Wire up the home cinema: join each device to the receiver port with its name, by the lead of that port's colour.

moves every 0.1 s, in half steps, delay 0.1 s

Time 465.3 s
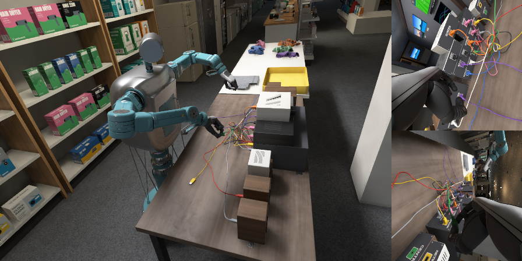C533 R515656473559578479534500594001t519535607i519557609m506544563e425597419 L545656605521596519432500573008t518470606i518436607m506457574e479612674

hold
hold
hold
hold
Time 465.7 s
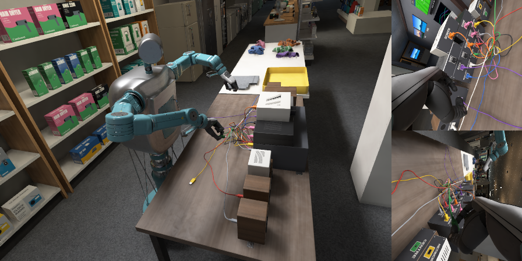C533 R515656470559578479534500594001t519535607i519557609m506544563e425597416 L545656602521596519432500573008t518470606i518436607m506457574e479612671

hold
Rt502526480i506473476m500501500
hold
hold
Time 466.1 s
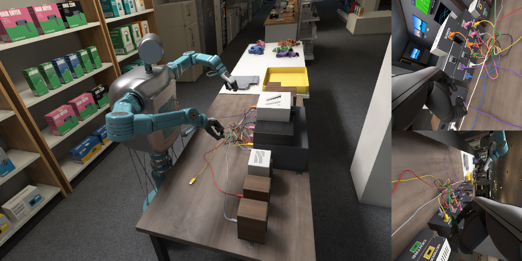C533 R515656470559578479534500594001t519535607i519557609m506545563e425597416 L545656602521596519432500573008t518470606i518436607m506457574e479612671

hold
R506520498
R513542493
R519564490
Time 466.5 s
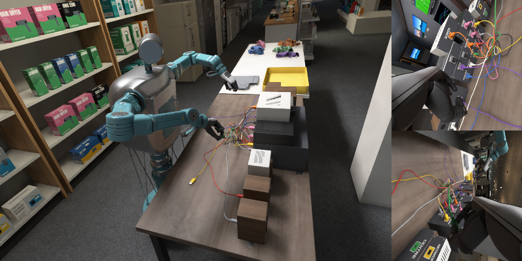C533 R516658470559578479534500594001t519535607i519557609m506545563e426598416 L545656602521596519432500573008t518470606i518436607m506457574e479612671

R523576488
R527584488
R527586488
R525586486
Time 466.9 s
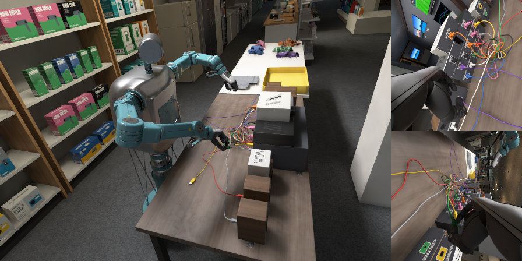C533 R521673467559578479534500594001t518535607i519557609m506545563e432606417 L545656602521596519432500573008t518470606i518436607m506457574e479612671

R525578488
R519562490
R513544493
R508524495
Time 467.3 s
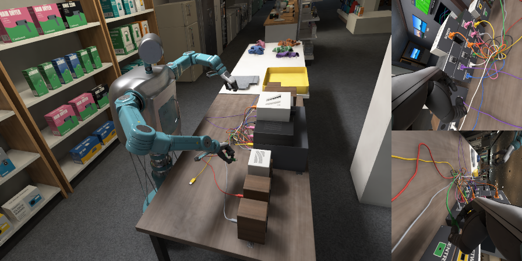C533 R526690465559578479534500594001t518535607i519557609m506545563e438615419 L545656602521596519432500573008t518470606i518436607m506457574e479612671

hold
hold
hold
hold
R507508493502498504500 L496494480502502498500t499507500i499494500
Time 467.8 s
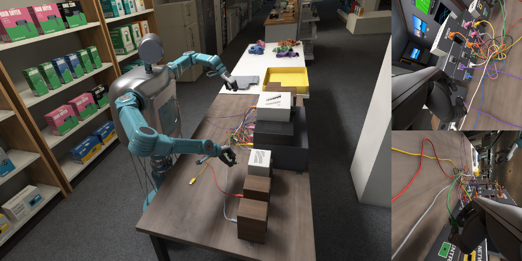C533 R527693464559578479534500594001t518535607i519557609m506545563e440617419 L545656602521596519432500573008t518470606i518436607m506457574e479612671

R517516483502496506500 L493486458502504498500t499512501i499489500
R526518472502496506500e572428542 L489480441504508496500t498516503i498485502
R529518465503494508500e566446545 L486478427505512494500t498510502
R525520468501494508500e549486534 L483472413507514491500
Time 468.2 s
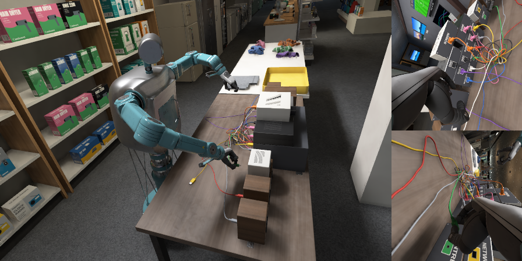C533 R530696461557580482532499595001t518535607i519557609m506545563e449608424 L544653595523595520434500575025t517481608i516426608m506457574e485612668

R518528476501494510500e530510522 L480468401507516491500
R517528485503498508500e523520516 L480470397507520489500t500501500
R513524491503500508500e519518514 L480476397509522487500
R514514495e515514511 L479484395509522485500
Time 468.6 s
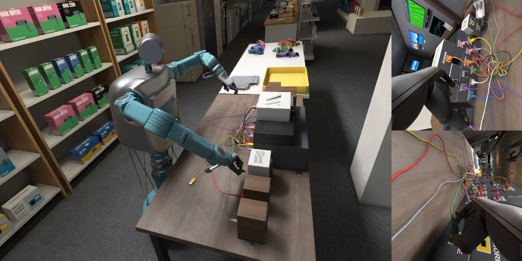C533 R535701456553583485528500596001t518535607i519557609m506545563e457608430 L540647575532592522444500583032t515486609i516420609m506457574e502610656

R514506495500500502500e509510507 L479490393507524485500
R512502495 L479498393507526483500
R510498495 L479500395507526481500
R508500495 L479502395507526481500e538490397
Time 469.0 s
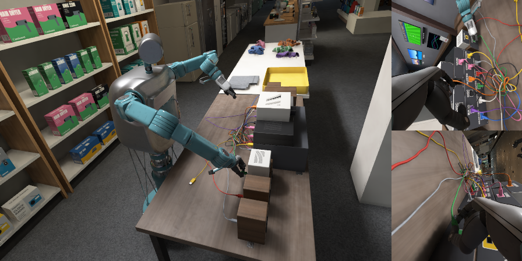C533 R537703455551585485528500596001t518535607i519557609m506545563e459610432 L537644552546586520459500591033t515486609i516420609m506457574e516608636

R510500495 L479500393507526481500
L477500393505528482500
L479502395503528482500
L481500395502528480500
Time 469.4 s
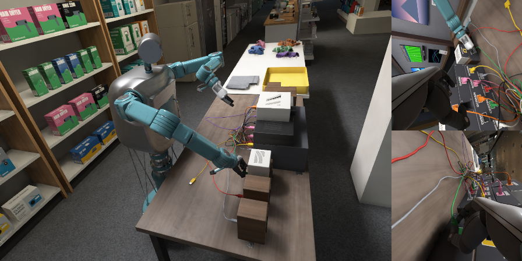C533 R539703455551585485528500596001t519535607i519557609m506545563e460610433 L533644529561578514477500597033t515486609i516420609m506457574e523606614

L479500393502528480500e503496415
L479502393500528480500e497496420
L479504395498528480500e492502422
L482518401499526482500e490514431
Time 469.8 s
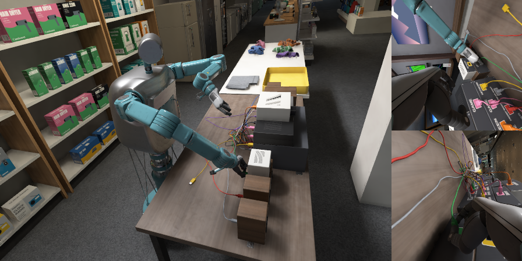C533 R539703455551585485528500596001t519535607i519557609m506545563e460610433 L529644505573568502498499600033t515486609i516420609m506457574e524606594

L483538409497526482500e487528435
L488564427497526482500
R504500500i507473475 L492588448497524484500
L493602464495522486500
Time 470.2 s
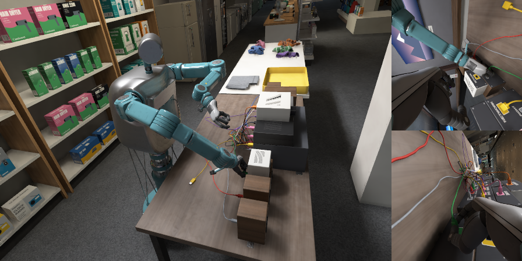C533 R539703455551585485528500596001t519535607i519557609m506545563e460610433 L526651485581557487516499599033t515486609i516420609m506457574e522612580

L496606470495522486500
L496606472495520486500e485572491
L496602472495518488500
L496592474497514492500
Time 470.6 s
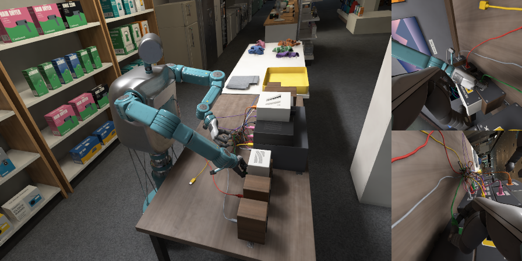C533 R539703455551585485528500596001t519535607i518557609m506545563e460610433 L525673477584548473531500595033t515486609i516420609m506457574e519627577

L496580478498510494500
L499564484
L497548488
L499526492
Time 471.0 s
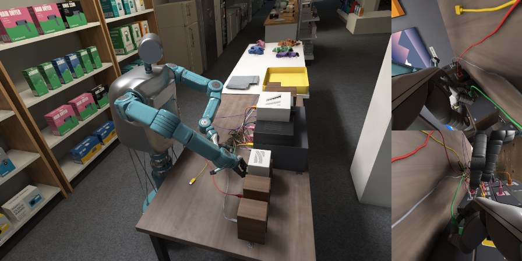C533 R539703455551585485528500596001t519535607i518557609m506545563e460610433 L524690472584543466538499592033t515486609i516420609m506457574e514640575

hold
hold
hold
hold
L501500484t501497498i501503498e497494484
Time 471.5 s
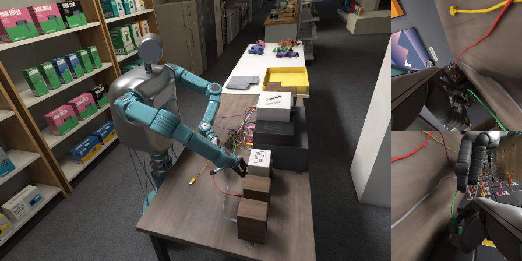C533 R539703455551585485528500596001t519535607i518557609m506545563e460610433 L524693471583543466538500592033t515486609i516420609m506457574e513643574

L499504468t501495498i501505498
L504510454500502502500e475516468
L510516449t500496499i500505500e465534471
L522522456500500500500t500495500i500505500e462538473
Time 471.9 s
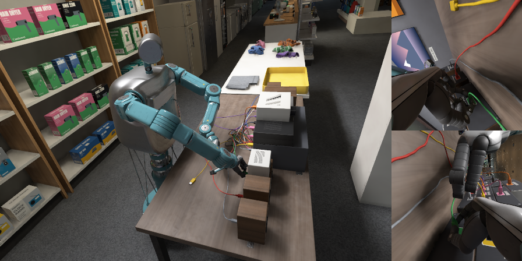C533 R539703455551585485528500596001t519535607i518557609m506545563e460610433 L524694465583544465539500592027t516482607i516424608m506457574e510644569

L529526467i500505500e464534479
L532524479i501505500e471528486
L531522487i501505500e477524492
L523516492t501499500i501505500e481518493
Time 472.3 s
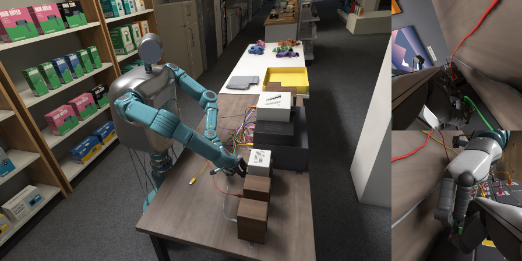C533 R539703455551585485528500596001t519535607i518557609m506545563e460610433 L530699458583544465539500592019t516477607i517430608m506457574e503651564

L516512495t501497499i500505500e486512495
L508506497t501496499i500505500
Lt500496500i500505500
Lt500496500i500505500
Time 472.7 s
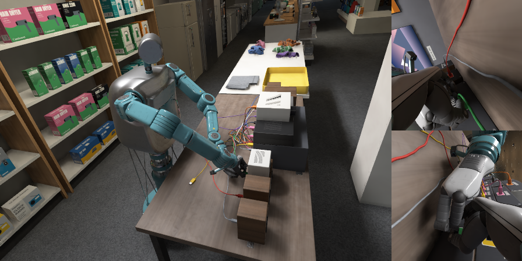C533 R539703455551585485528500596001t519535607i518557609m506545563e460610433 L534702457583544465539500592013t517474606i518436608m506457574e500654563

Rt501526480i507472474 Lt500496500i500505500
Re498508496 L504500498t501496500i501505500
L508500497t501496500i501505500
L510502497t500496500i500505500
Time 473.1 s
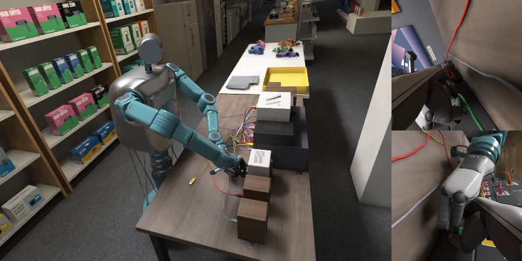C533 R539703455551585485528500596001t519535607i518557609m506545563e460611433 L534702457583544465539500592005t517470606i518442608m506457574e500654562

R504500500 L510502497t500496500i501505500
R506500498e498508498 L508500497t500496500i500501500
R508500497 L510500497t500496500
R508502497 L510502497t500496500
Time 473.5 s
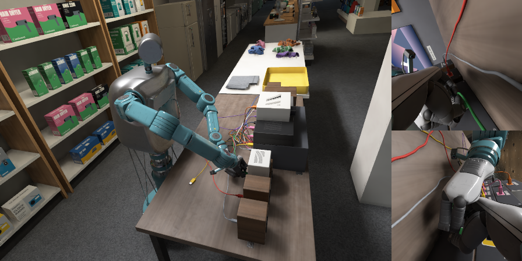C533 R539703455551585485528500596001t519535607i519557609m506545563e459612432 L535702456583544465539500592000t518466607i519446608m506457574e499653561

R510502497 L510502497t499500499i500502499
L510502497t500490494i502512493m500500499
R508502497e498510498 L510500497t502479486i505521485m500500497
R510502497 L510500499t504472479i506526477
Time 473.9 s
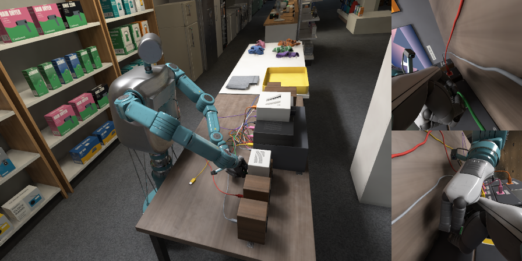C533 R540703454551585485528500596001t519535607i519557609m506545563e459612432 L536702455583543465539500592000t518464606i519446608m506457574e498653560

R510502497 L510502499m500500497
L510502499t504472478m500500497
Lm500500497
Lt504471478i507527476m500500497
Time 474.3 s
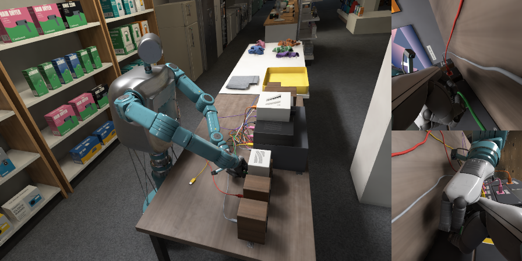C533 R540703454551585485528500596001t519535607i519557609m506545563e459614432 L537702455583543465539500592000t518464607i519446609m506457569e498653560

hold
Lm500500497
R506502500 L508502499
R502502500e494506495 L504502502t504471477m500500497
R500502502 L500502504
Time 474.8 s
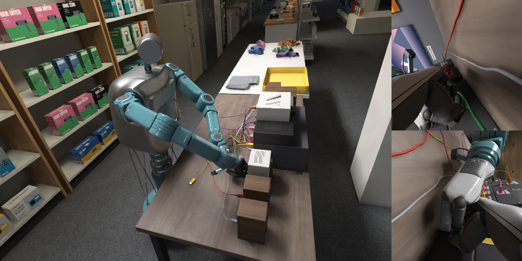C533 R540703454551585485528500596001t519535607i519557609m506545563e459614432 L536702455583544465539500592000t518464607i519446609m506457566e498653560

R498502502 L498502504
Li508528474m500499499
R498502502
hold
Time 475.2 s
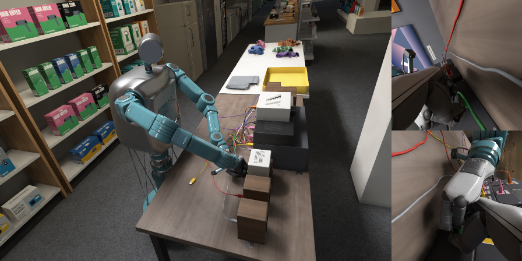C533 R540703454551585485528500596001t518535607i519557609m506545563e458614431 L536702456583543465539500592000t518463608i519445610m507456563e499653561

hold
R496500502t499515492i503483489 L498500502t504473479i507526477
Rt501500500i500499500 L498498502t502484489i503514488m500500504
Rt500499500i500501500 Lt500500497i500497496m500501509
Rt500498500i499502500 Lt500507500i499491498m500500508
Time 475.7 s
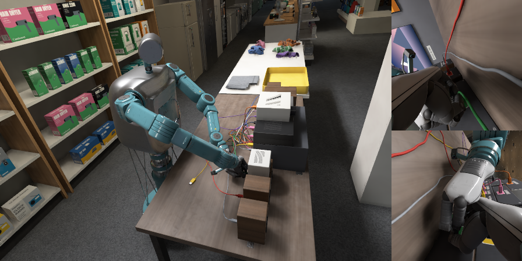C533 R540703454551585485528500596002t518534607i519557609m506545563e458614431 L536702456583544465539500592000t518463607i519446609m507456565e499653561

Rt500498499i500502499 Lt500509501i498489499m500500506
R498498500t500497499i500503499 L498498500t500510502i499492501
R490488503t500493500i500508499m500499504 L492490503t499507500i499498501m500500502
R482476505t499495500i499508499m500498507 L485478507i500501501
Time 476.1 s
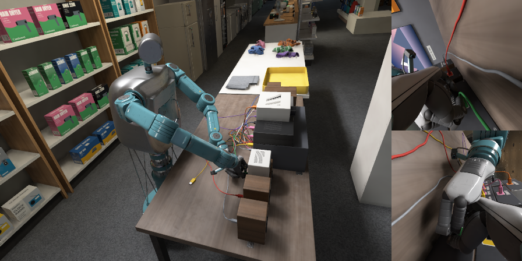C533 R539703455551585485528500596007t518531606i518562609m506545563e458614431 L536701456583544465539500592009t518470607i518435607m507456573e499653561

R473464508i499506499m500498507 L475466510e520498524
R465456511t499500500i499503499m500500506 L473460518e523500530
R455442512m500500505 L490468545t499500499
R446432506i500500499 L512476575t499499499
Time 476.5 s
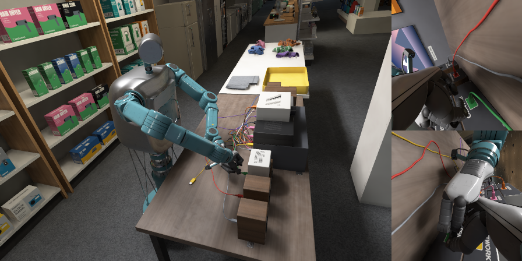C533 R533694456551585485528500596014t517527607i517569608m506543571e453607427 L530694459583543465539500592012t517473606i518436608m507456574e503653566

R439430493i500498500 L524470592500498502500t500498500
R436434479i500497500 L526458592500496504500t501497501
R442446473i500496500 L525436584502490506500
R456458474i500498500 L516416573505484512500e543442557
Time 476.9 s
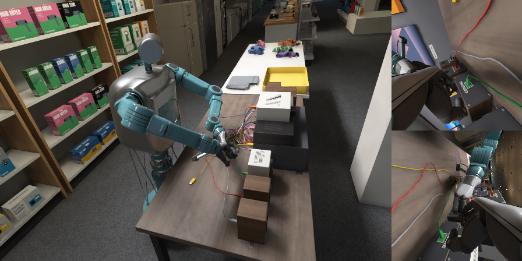C533 R520680454551585485528499596013t517527607i517567607m506543574e440594422 L535687478583545467537500593010t517471606i518437608m507456574e512650584

R474476482 L511400561505480516500e539430535
L508394550505476516500e532430519
R500500498 L508396553503474518500e524434518
L509402565504472520500
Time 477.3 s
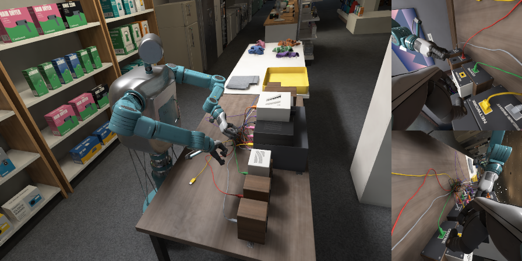C533 R515675451551585485528500596012t517528607i517566607m506543574e430594418 L537666491582555481522500597009t518470607i518437608m507456574e520637593

L509418584504470522500
L510438598504470522500
L513460607502468524500
L513476613500466524500
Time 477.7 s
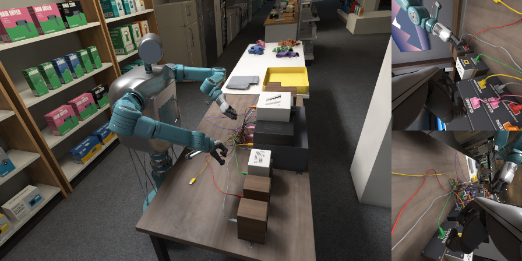C533 R515675451551585485528500596012t517528607i517566607m506543574e430594418 L538651511574567499501500600009t518470607i518437608m507456574e523627602

L514486617498466524500e493482585
L514490619496466524500e485482591
L514490619496466524500e478484594
L514490619496466524500
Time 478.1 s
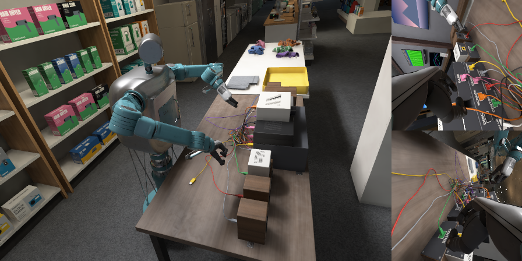C533 R515676451551585485528500596012t517528607i517566607m506543574e430594418 L540648537560579513477501597009t518470607i518437608m507456574e522623620

L514490619494468523500
L514492617492468523500
L514492617492470521500
L514494617491472519500
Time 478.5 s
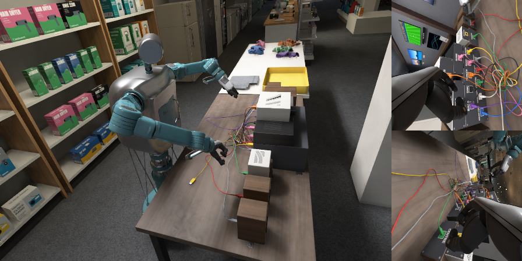C533 R515675451551585486528500596012t517528607i517566607m506543574e430594418 L542647562542588521455500589009t518470607i518437608m507456574e513621642

L514500619491472517500
L514508617491474515500
L513522611491478513500
L512534601493482511500
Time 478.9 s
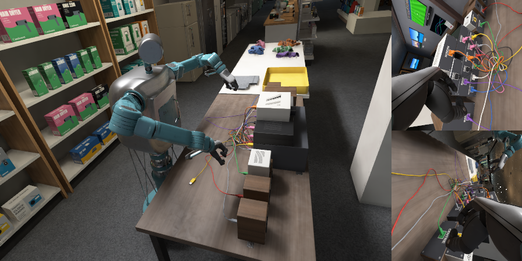C533 R515675451551585486528500596012t517528607i517566607m506543574e430594418 L544647588527594521439500579009t518470607i518437608m507456574e495616662

L509538580495486506500
L506536554496490504500
L504524528
L503510510
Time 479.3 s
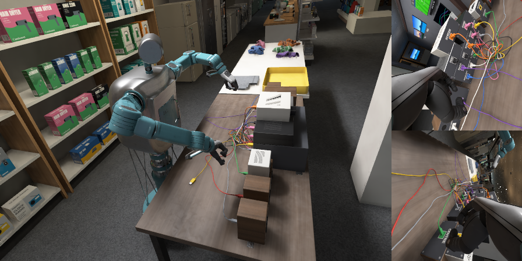C533 R515675451551585485528500596012t517528607i517566607m506543574e430594418 L545655603521596519432500573009t518470607i518437608m507456574e479611671

L500502502500500500500
hold
hold
B495504500
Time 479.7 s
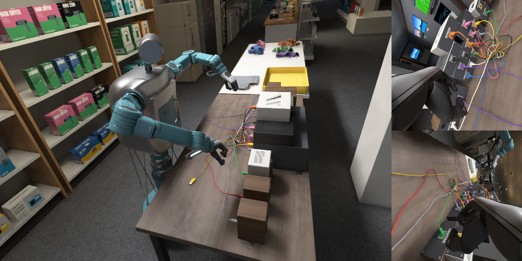C533 R515675451551585485528500596012t517528607i517566607m506543574e430594418 L545656603521596519432500573009t518470607i518437608m507456574e478611671

B484511500
B472520500
B462527500
B456531500
